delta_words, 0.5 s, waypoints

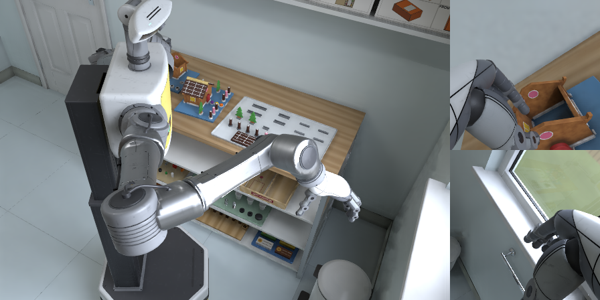R 273 769 605, 0 100 0, 100 0 3, 104, tips 9 -10 133, 25 112 135, 7 113 135, -11 113 131. L -275 1122 1907, 6 99 9, -41 11 -91, 15, tips 15 -29 134, 16 -73 136, 7 -47 79, -11 -44 71. Base. Camera 1265, 3 69 72, 100 -4 0

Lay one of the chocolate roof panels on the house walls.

R right 0t500500500 L up 4 tipaway 0 open 11t498510502i501489501m498498514r500500500 B500500500
